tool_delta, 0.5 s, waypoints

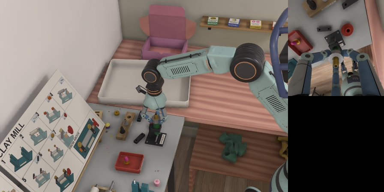R -21 1067 1067, 0 100 0, 96 0 29, 31, tips 0 -23 145, 19 12 145, -21 12 145. Base. Camera 1196, -4 66 75, 100 7 0

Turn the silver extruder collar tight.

R500501499500500545507t500495500i503502500m496502500 B500500500
